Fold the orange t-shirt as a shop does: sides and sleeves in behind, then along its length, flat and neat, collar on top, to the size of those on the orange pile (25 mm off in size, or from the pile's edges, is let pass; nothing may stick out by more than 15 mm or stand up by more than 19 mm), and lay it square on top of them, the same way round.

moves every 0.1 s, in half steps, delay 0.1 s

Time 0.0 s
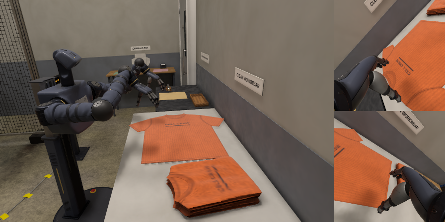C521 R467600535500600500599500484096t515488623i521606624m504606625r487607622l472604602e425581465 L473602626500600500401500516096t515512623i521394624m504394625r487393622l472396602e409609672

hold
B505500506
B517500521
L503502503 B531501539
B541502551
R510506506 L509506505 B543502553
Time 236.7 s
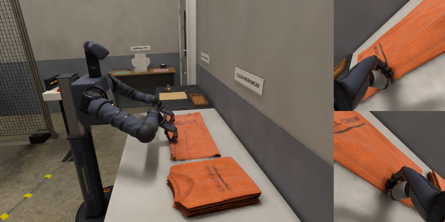C521 R499668552500600500600500505003t515538624i521555625m504556625r487557622l472558609e470613469 L496668610500600499400500494002t515462624i521444625m504445625r487443622l472441609e425626676

R500502487 L497502513i500500501
R501502480 L498502521m500498501
R502502476m499500500 L498502524
R501502477t500502499i499501500r500495500l500495500 L498504524
R501502477t500506498i499499499m500499499 L499504526m499499501
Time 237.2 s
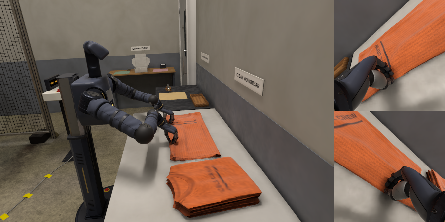C521 R499668548500600500600500505003t515538624i522556625m504556625r487557622l472558609e468612465 L495668614500600499400500494003t515462624i521444626m504444625r487443622l472441609e423624678

R501502477t501509497i499497499m501498499 L499502526
R502502476t501510497i500496499 L499504526
R502502479t501510496i500495498m500498499 L499504526
R502502479i500496499 L498504527
R501502477t501505498m500499500 L498504527
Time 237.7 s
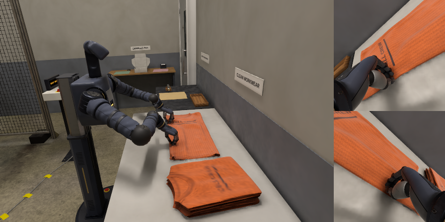C521 R499668541500600500600500505000t516545622i521555624m504554624r487552622l472553609e465611460 L495668620500600499400500495003t515462624i521445626m504444625r487443622l472441609e419621682

R501502477i499496499 L499504526
R501504477t501503499i499497499 L500504528m500499500
R502504476 L500504528
R503502481t501502499i500498499 L499504523
R501502490t500501500m500501501 L500504513
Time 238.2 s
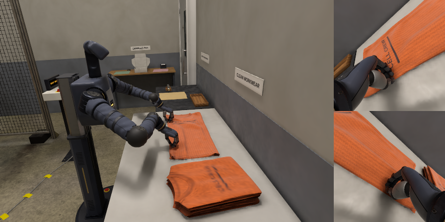C521 R499668535500600500600500505000t515545622i521555624m504553624r487552622l472553609e462609454 L495668627500600499400500495002t515462624i521445625m504444625r487443622l472441609e415617685

Li500498500
Lm501498501
Rt500501500i500499500
R501504496t501500500r500499500 L500504506
R501504490t500499500 L498504512m500498501
R502502486t500498500i499500500 L499504517
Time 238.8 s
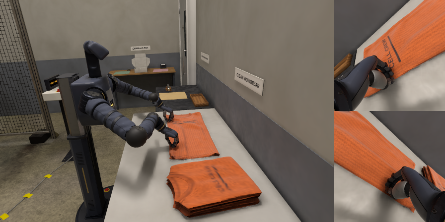C521 R499668534500600501600500505000t515544623i521555624m504553624r487551622l472553609e461609453 L495668628500600499400500495003t515462624i521445625m505444625r487443622l472441609e414616686

R501504483t500498501 L500504518m499498501
R501504483 L500504518
R501502483t500501500 L500504521m499499501
R503502481i501500500 L500504521i499498501
R501504483t500501500l500499500 L499504520
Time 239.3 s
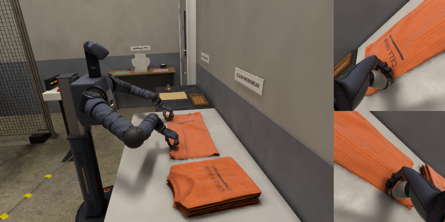C521 R499668530500600501600500505000t515542623i520555624m505553624r488551622l472553609e459607449 L494668632500600499400500495003t515462624i521444625m504444625r487443622l472441609e412614688

R501504483t500499501i500501501 L499504520
R501504483t500498501m500502501 L500504521r500501500
R501504483 L499504520i500499500
R501504480m500501501r500499500l500499500 L499504520
R501504480 L500504518i501500500
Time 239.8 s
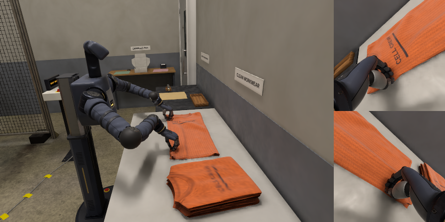C521 R500668526500600501600500505000t515541624i521555625m505554624r488551622l472553609e456606446 L494668636500600499400500495004t515462624i520443626m504444625r487444622l472441609e409611689

R501504483 L500506518m500499501r500499500
R501504483 L499506520
R501504483 L498506521m500499501
R501504483 L498506521
R503504481 L499504520
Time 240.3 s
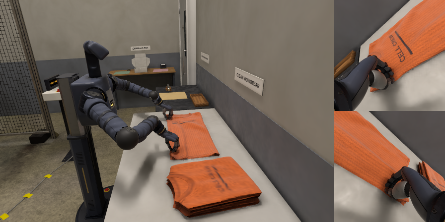C521 R500668521500600501600500505000t515540624i521554625m505553625r488550622l472552609e453605442 L494668640500600499400500495003t515462624i521444626m504445625r487443622l472441609e407608691

R501504483 L500504521t499500500i500501500
R501504483 L500504521
R500504484 L499504517
hold
Li499499500m500499500
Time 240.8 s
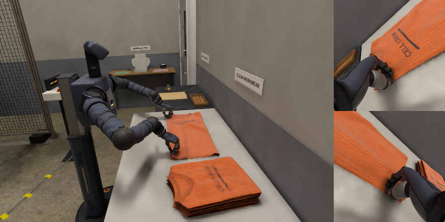C521 R500668517500600501600500505000t515540624i521554625m505553625r488550622l472552609e450604439 L494668644500600499400500495003t515462624i521445625m504444626r487443622l472441609e405605692

L500504503
hold
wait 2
R501504493 L500504506
R502504488 L500504513t500499500
R502504486 L499502517
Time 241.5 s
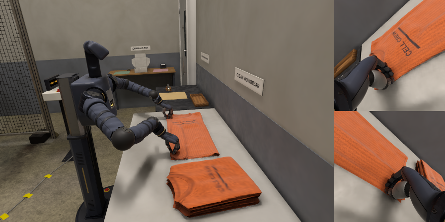C521 R500668516500600500600500505000t515540624i521555625m505553625r488550622l472552609e450603439 L494668645500600499400500495003t515462624i521445625m504444625r487443622l472441609e405605692

R500504484 L500504518i501499501
R500504484 L501504517
R501504483 L499504517
R501504483 L497504519t499501500
R501504483 L499504520m500500501
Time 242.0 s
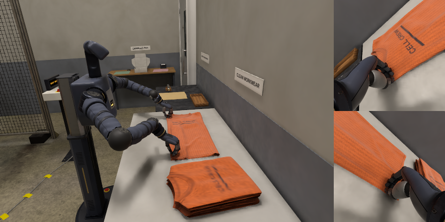C521 R500668513500600501600500505000t515540624i521555625m505553625r488550622l472552609e447602436 L493668649500600499400500495002t516461624i522445626m504444625r487443622l472441609e403603693

R500506484 L500504518i499499500
R500504484 L500504518
R500504484 L500504518
R501506483 L500504518i500498500m499499500
R501504483 L500504518
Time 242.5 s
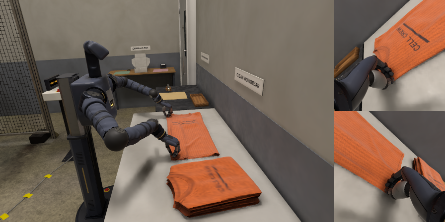C521 R500668509500600501600500505000t515540624i521555625m505553625r488550622l472552609e445601434 L493668653500600499400500495003t515462624i521445626m504445626r487443622l472441609e402600694

R501504483 L499504517t499500501
R501504483 L499504517
R501504483 L500504518
R501504483 L500504518
R503504484 L500504516
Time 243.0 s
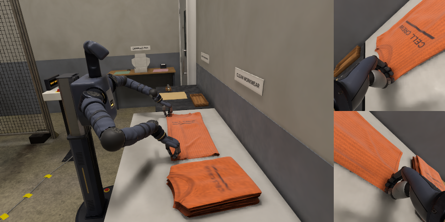C521 R500668505500600501600500505000t515540624i521555625m505553624r488550622l472552609e442600432 L493668657500600499400500495003t515462625i521444625m503445625r487443622l472441609e400598694

R502504488 L501504511t500500499m501499500
hold
hold
L500504503i500499500
Lm500499501
R501498498 L500498503i500500501
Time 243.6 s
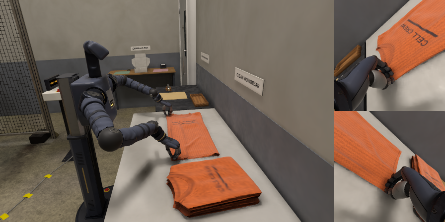C521 R500668503500600501600500505000t515540624i521554625m505553625r488550622l472552609e440599431 L493668659500600499400500494004t515463624i521444625m504444625r487443622l472441609e400597694

R501488498499500502500 L500486503503500500500
R503476503 L503472500503500500500
R505464507 L504464495m500501500
R508458509 L508460491i500501499
R510458513t500497500m499502500r500507500l501505500 L512458486m500501499
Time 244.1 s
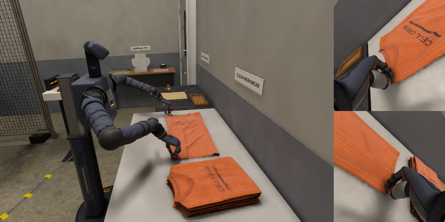C521 R501663503500600500600500505000t515540624i521555625m505554625r488550622l472552609e440597431 L493663659500600500400500494004t515463624i521444626m504443626r487443622l472441609e399595695

R507466514 L510466488
Rt500498500l500506500
hold
Rt500498500i501502500m500502500r500502500l500504500 Lt500502500i500497500m500498500r500498500l500498500
R497502500501500498500t500490500i500511500m500510500r500508500l499510500 L496500499t500510500i500489500m500489500r500492500l500490500
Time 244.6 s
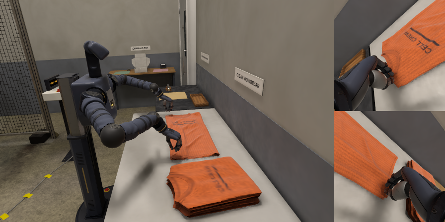C521 R502656505500600500600500505003t515538624i521555625m504556625r488556622l472558609e442595431 L495656657500600500400500494003t515463624i521445625m504444625r487443622l472441609e400595695

R494504500501500496500t500484500i500514500m501511499r500512500l500514500 L493504496500500497500t500516500i500486500m500485500r500488500l499486500
R492506501500500494500t500486500i500514500m500512500 L488508495500500494500i500486500l499487500
R489508501500500494500m500509500r500510500l501508500 L485510496501500493500i500492500m500492500r500491500l501492500
R487512502500500494500r500506500 L485512496501500493500
R489514501500500494500 L488512495500500494500
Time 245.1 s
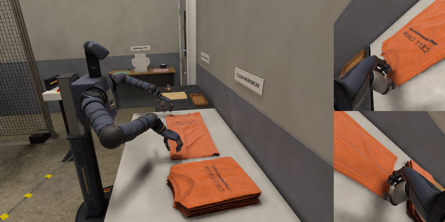C521 R501657505503600500600497505033t515523624i521571625m504570625r488569622l472573609e441596431 L493658656504600500400504494034t515478624i521429625m504429625r487431622l471426609e398593695

R492516501501500496500 L491514495
R493516502501500496500 L491516495500500497500
R496516502 L493518496500500497500
R496518502500500497500 L494516498500500497500
R497516500 L497516497500500497500
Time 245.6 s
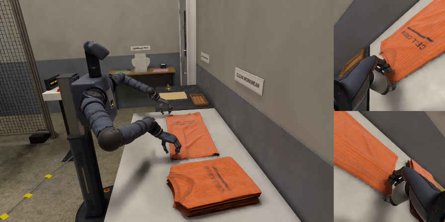C521 R499662506508600500600492505036t515521624i521572625m504573625r487573622l473574609e440599431 L490662655507600500400507494036t515479624i521428625m504427625r487428622l473425609e397592695

R497514500 L498514499
R497510500 L500510500
R500504500
hold
hold
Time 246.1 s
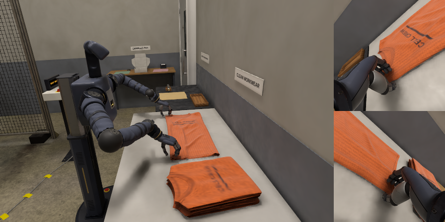C521 R498665506508600500599492505036t515521624i521572625m504573625r487573622l473574609e440600431 L490665655509600500401509494036t515479624i521428625m504427625r487428622l473425609e397593695

hold
R500504500 L500502500
R500508500 L499508502
R500510500501498498500 L499512502
R500510500 L500512500
R500510500500500500500 L500510500
